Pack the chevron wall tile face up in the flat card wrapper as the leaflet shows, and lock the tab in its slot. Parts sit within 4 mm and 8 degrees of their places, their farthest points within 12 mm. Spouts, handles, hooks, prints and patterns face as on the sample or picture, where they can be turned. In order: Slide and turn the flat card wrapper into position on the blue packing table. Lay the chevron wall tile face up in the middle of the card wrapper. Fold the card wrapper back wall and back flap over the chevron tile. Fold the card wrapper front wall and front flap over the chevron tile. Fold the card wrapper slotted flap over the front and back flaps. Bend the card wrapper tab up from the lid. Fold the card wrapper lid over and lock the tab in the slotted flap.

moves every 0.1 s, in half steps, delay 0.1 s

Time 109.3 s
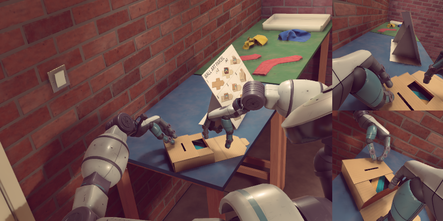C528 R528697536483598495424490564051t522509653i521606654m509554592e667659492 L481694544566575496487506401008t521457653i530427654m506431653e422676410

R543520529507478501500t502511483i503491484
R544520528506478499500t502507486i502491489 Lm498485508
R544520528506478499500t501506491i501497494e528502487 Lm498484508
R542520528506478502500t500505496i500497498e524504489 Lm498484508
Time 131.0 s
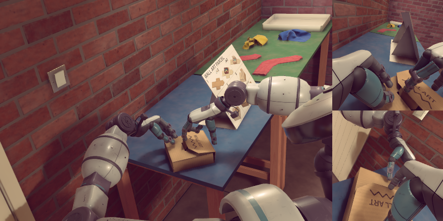C528 R507697539474597504404474514073t517487652i522606654m509554593e652654497 L481693544567574496487506401009t521457653i530427654m506427654e422677410

R496518505500500516500
R495518503501502511500 Lm498489505
R492516504
R492514504 Lm497489505
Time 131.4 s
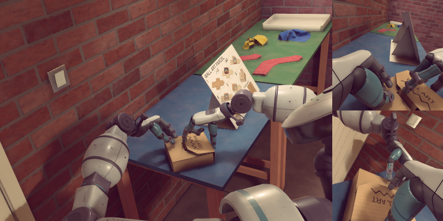C528 R506699539463593506408462514073t517487652i522606654m509554593e656662495 L481693544567574496487506401009t521457653i530427654m506427655e422677410

R492516504
R495520503498500499500t500501500
R495522503
R496520505t501504501
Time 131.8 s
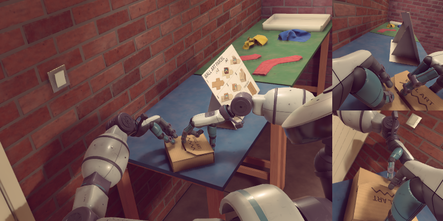C528 R505701539463593506408462514073t517486651i522607654m509554593e655663495 L481693544567574496487506401009t521457653i530427654m505427654e422677410

R496518505t501504501 Lm498490506
R498516506
R496516505t501504502
Rt501504502 Lm499490505
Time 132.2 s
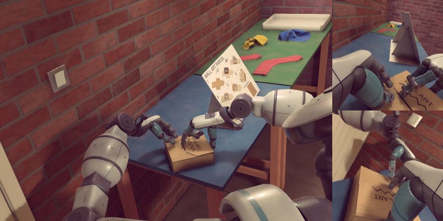C528 R505703539462592506409462514073t517488652i522608654m509554593e655664495 L481693544567575496487506401009t521457653i530427654m505427655e422677410

hold
hold
R496512505
R495508506 L503534500
R495504506 L503532500
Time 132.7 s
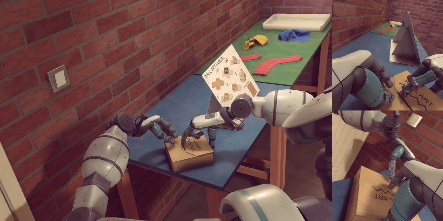C528 R505703539462592506409462514073t517488652i521609654m509554593e655664495 L481693544567575496487506401009t521457653i530427654m506427655e422677410

R496498505 L502530501
R499492504 L502528501
R501486506t500498499 L503526500
R501486506t500497499 L503524500
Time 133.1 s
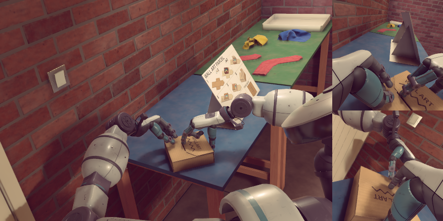C528 R505702539462592506409462514072t517488652i522608654m509554593e655664495 L481693544567574496487506401009t521457653i530427654m506427655e422676411

R500490503t500496498
Rt500499500
Lm499490504
Rt500502501
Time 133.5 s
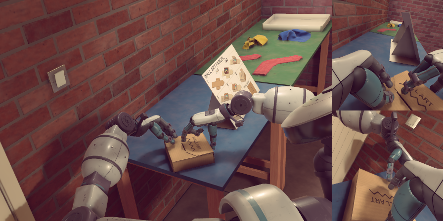C528 R506700539463593506408462514075t517485651i521607654m509554593e655663495 L481693544567574495487506401009t521457653i530427654m506427655e422676411

hold
hold
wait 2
R500502503e502492501 Lm498491504
hold
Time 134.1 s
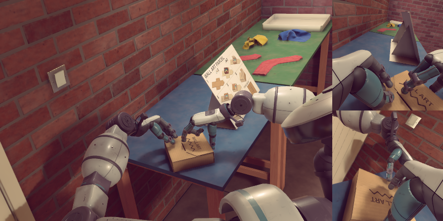C528 R506700539463593506408462514073t517487652i521607654m509554593e655663495 L481693544567574495487505401009t521457653i530427654m506427654e422676411

hold
R499504502 Lm499491505
hold
R500500503t504509501i500512500 L500522500t500504500i500496500m499486504
R505496504t504506502i500512501 L501520498t500508500i500492500m499482504
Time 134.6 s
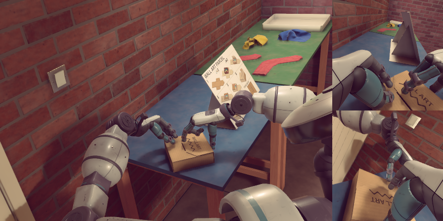C528 R506699539463593506408462514073t517487652i521607654m509554593e656661495 L481693544567574495487505401010t521457653i530427654m506427654e422676411

R509486502t503503501i500511501 L502514501t500511500i500489500m499477503
R514474501t502501501i500507500 L502504501t500511500i500489500m499474503
R526468493500502503500t502501500 L500494500t500511500i500489500m499471502
R540464478501506508500t501500500 L497480498t500511500i500489500m500475499
